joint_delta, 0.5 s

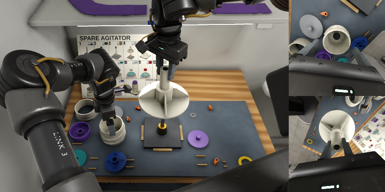R joints 133 -3 -116 83 -69 46 -124, 515 -13 347, 0 -1 -100, 88 47 0, 33. L joints 109 16 -128 89 -58 19 -113, 576 181 119, 0 0 -100, -100 9 0, 110. Torso joints 697. Base. Camera 27 221 814, 65 -22 -73, -34 -94 -2

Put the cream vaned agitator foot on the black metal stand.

R487505502511511483512489 L500499500499500501500500 B500500500
